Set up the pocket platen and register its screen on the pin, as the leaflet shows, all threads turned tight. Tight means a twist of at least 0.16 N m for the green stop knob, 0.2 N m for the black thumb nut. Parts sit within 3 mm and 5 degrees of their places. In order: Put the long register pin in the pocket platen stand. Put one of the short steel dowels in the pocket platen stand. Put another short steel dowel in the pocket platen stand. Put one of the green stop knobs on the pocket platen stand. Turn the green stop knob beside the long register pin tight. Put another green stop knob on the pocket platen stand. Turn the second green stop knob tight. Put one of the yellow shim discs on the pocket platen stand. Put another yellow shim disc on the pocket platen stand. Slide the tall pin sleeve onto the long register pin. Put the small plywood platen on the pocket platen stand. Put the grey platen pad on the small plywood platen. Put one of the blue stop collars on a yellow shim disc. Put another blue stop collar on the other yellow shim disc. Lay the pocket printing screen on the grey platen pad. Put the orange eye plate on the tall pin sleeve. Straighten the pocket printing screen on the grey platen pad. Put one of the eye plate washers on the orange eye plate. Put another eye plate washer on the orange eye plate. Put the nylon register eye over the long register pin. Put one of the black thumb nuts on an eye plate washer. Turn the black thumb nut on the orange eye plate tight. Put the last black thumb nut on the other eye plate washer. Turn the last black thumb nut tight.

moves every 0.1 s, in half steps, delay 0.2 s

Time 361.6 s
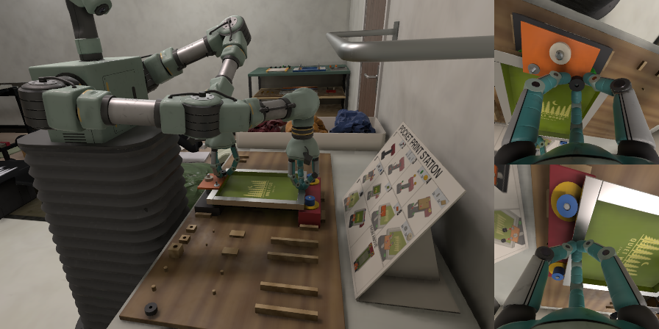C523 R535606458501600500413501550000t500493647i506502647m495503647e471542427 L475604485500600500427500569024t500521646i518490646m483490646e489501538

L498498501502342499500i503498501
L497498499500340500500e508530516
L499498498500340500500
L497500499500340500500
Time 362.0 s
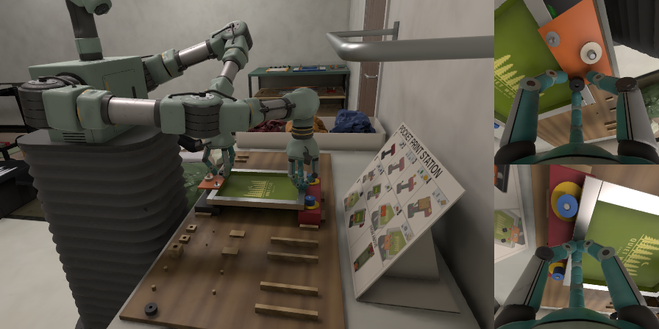C523 R535606458501600500413501550000t500493647i506502647m495503647e471542427 L475604485500600500400500492035t500526646i522487646m478487647e491505541

L498498501500340500500
L498498501500340500500
L497498499500342500500
L499498498500342500500
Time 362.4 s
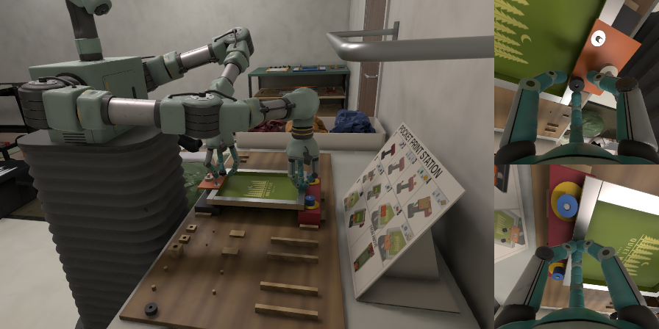C523 R535606458501600500413501550000t500493647i506502647m495503647e471542427 L475604485500600500440500420036t500526646i522487647m478487647e492510544

L499498498502342499500
L499498498502340499500e507540512
L497498499500340500500
L498498501500340500500
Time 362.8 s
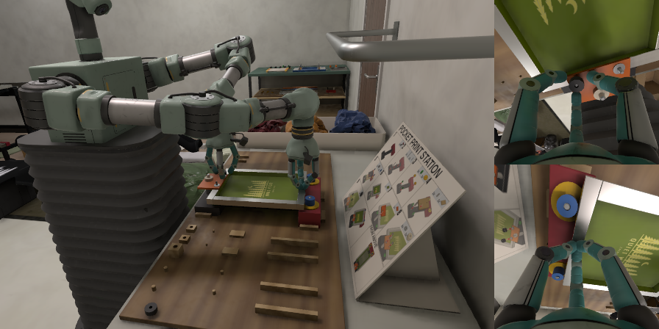C523 R535606458501600500413501550000t500493647i506502647m495503647e471542427 L475604485500600500520500402036t500526646i522487647m478487647e493517546

L498500501500340500500
L498498501500340500500e502544512
L497498499500342500500
L497498499500342500500
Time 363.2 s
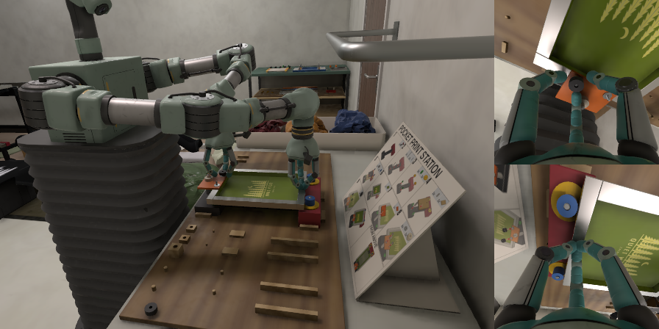C523 R535606458501600500413501550000t500493647i506502647m495503647e471542427 L475604485500600500587500451036t500526646i522487647m478487647e494524549

L497498499500342500500
L500498500500340500500
L497498499501340502500
L497498499501348502500t500496500i496502500m504502500
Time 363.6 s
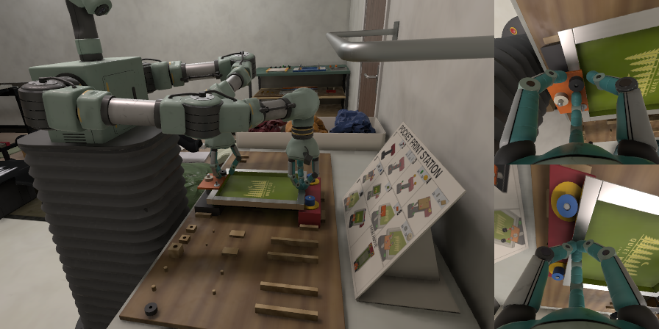C523 R535606458501600500413501550000t500493647i506502647m495503647e471542427 L475604485500600500595500532036t500526646i522487647m478487647e494531551

L497500499500390500500t500495500i496503500m504503500
Lt500495500i495503500m504503500
Lt500495500i495503500m504503500
L500498500500502500500t500495500i495503500m505503500
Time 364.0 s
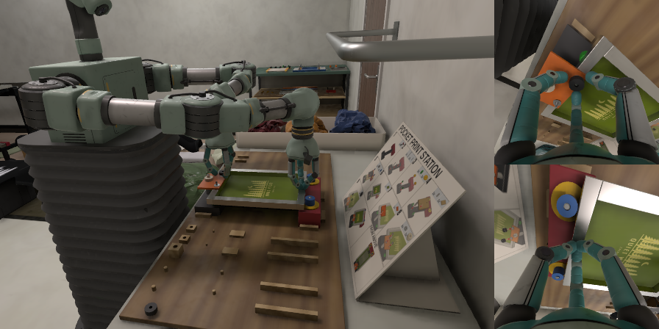C523 R535606458501600500413501550000t500493647i506502647m495503647e471542427 L475604485500600500549500587028t500522647i519489647m481489647e493538552

L500498500500546500500t500495500i495503500m505503500e501476496
L500498500500594500500t500499500i498501500m501501500
L499498498500630500500t500495497i491506495m508504496
L497498499500650500500t500489494i484511490m515508491
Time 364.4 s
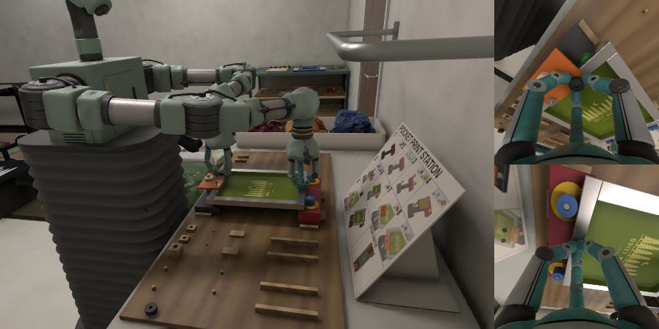C523 R535606458501600500413501550000t500493647i506502647m495503647e471542427 L475604485500600500553500585021t500518647i516490648m484491648e494536551

L499498498500656500500t500485492i480514487m520510488
L499496498500658500500t500486493i482513488
L499496498499658498500m518510489
L500496500499660498500
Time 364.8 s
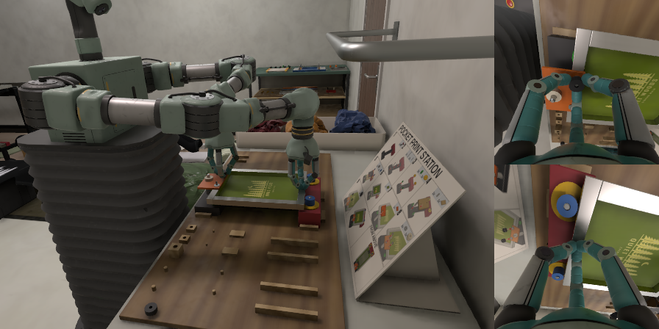C523 R535606458501600500413501550000t500493647i506502647m495503647e471542427 L475604485499600500597501524018t500517646i514490647m485492646e494528550

L500496500499660498500
L500496500500660500500
L499496498500658500500e495454481
L499496498500658500500
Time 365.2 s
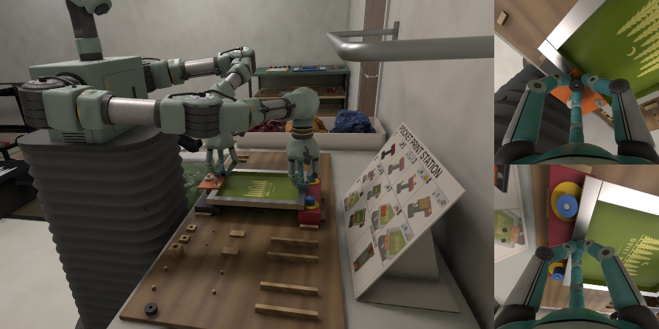C523 R535606458501600500413501550000t500493647i506502647m495503647e471542427 L475604485500600500582500443018t500517646i514490646m485492646e493521548

L499496498500660500500i483514488m518509489
L499496498500660500500
L499496498498660501500
L499496498498660501500
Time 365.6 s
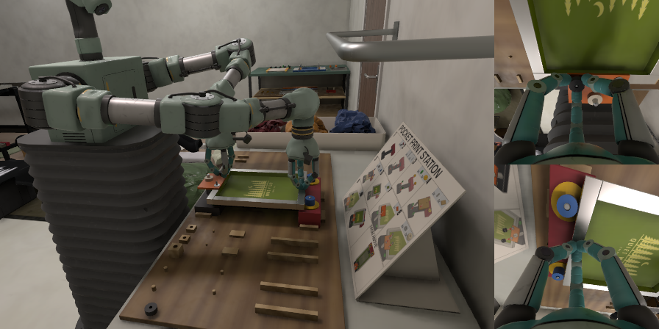C523 R535606458501600500413501550000t500493647i506502647m495503647e471542427 L475604485500600500512500401018t500517646i514491646m485492646e493514545

L499496498498660501500e491462480
L499496498499660498500i484514489
L499496498499658498500
L497496499500658500500
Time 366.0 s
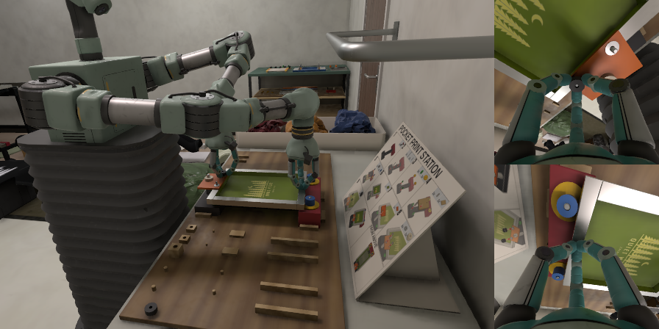C523 R535606458501600500413501550000t500493647i506502647m495503647e471542427 L475604485499600500433500426018t500517646i514491646m485492646e491509542

L497496499500658500500
L497496499500660500500
L497496499500660500500t500488494i486513491m515507492
L498496501500660500500t500490496i490512493m513505494
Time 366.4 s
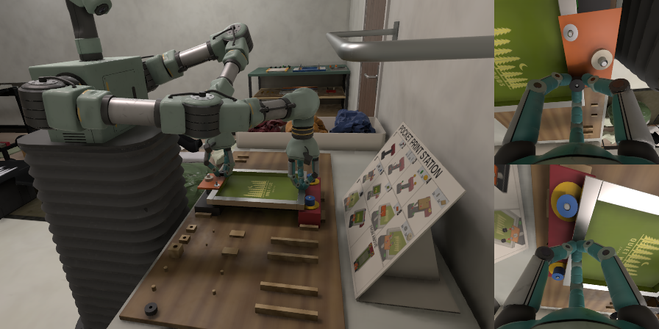C523 R535606458501600500413501550000t500493647i506502647m495503647e471542427 L475604485500600500400500500018t500517646i514491646m485492646e490504539

L497496499500660500500
L498496501500652500500t500489495i489513492m515504493e489474481
L498496501500614500500t500487494i488514491m518504491
Lt500486493i486512491m522504489
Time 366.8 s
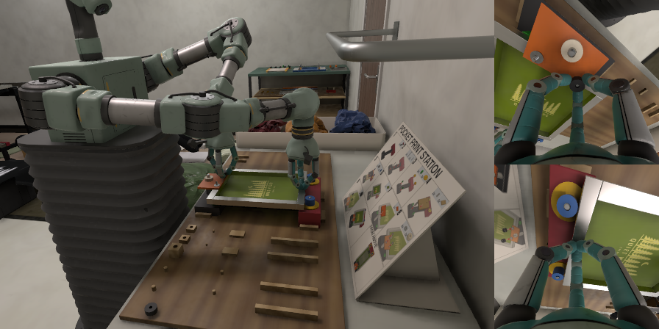C523 R535606458501600500413501550000t500493647i506502647m495503647e471542427 L475604485500600500434500575018t500518646i514492646m483494646e489500536

Lt500485492m523504488
hold
Lm523503489
hold
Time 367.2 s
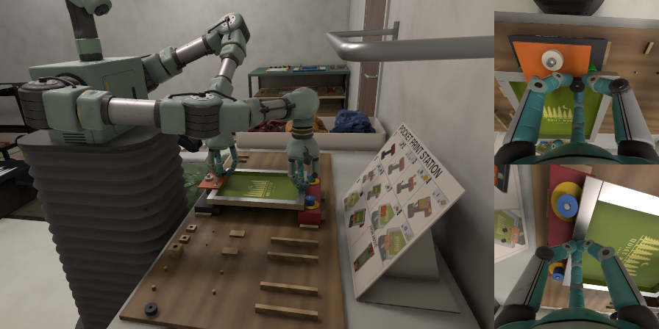C523 R535606458501600500413501550000t500493647i506502647m495503647e471542427 L474604485500600500467500594018t500517646i513493646m483495646e488498535

Lt500489495i489510493m516505492
Lt500496499i496504498m506501498
L501496497500492500500t500501500i501500500m500499500
L501498497500460500500t500502500i502499500m499498500
L499498498500424500500t500503499i503499500m498498500
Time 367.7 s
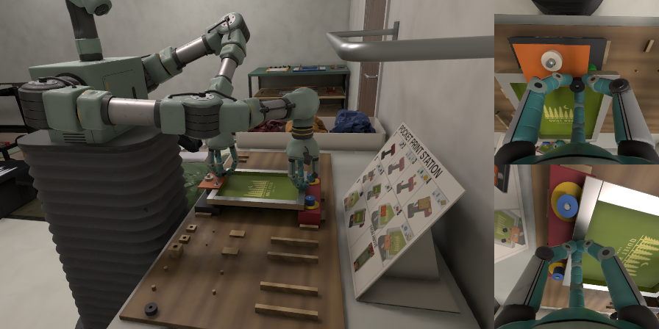C523 R535606458501600500413501550000t500493647i506502647m495503647e471542427 L474604485500600500467500595020t500519647i514492646m481495647e488498535

L498498501500394500500t500503499i503498500m496497500
L498498501500380500500t500506500i507496500m495495500
L498498501500372500500t500504500m497495500
L498500501502378499500t500496500i496502500m506499500
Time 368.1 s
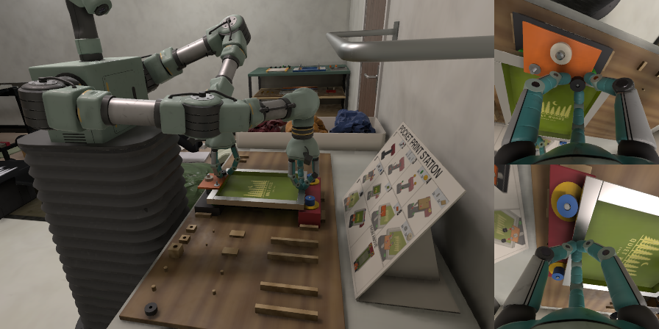C523 R535606458501600500413501550000t500493647i506502647m495503647e471542427 L475604485500600500429500570029t500524646i518490646m478492647e489500537

L498498501502410499500t500496500i496502500m506500500
Lt500496500i496502500
Lt500496500i496502500m505502500
L497498499500500500500
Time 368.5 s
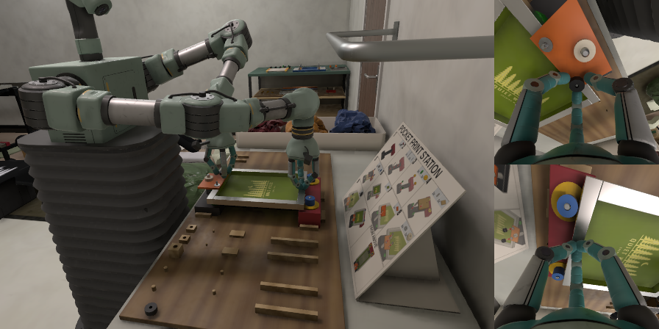C523 R535606458501600500413501550000t500493647i506502647m495503647e471542427 L475604485500600500403500524025t500521646i517490646m482490647e490503539

L497500499500524500500t500496500i496502500m505503500
L497500499500548500500t500497498i494503497m506504497
L497500499500566500500t500489494i485509491m516509490
L498500501500574500500t500482490i478514484m524513483e496486489
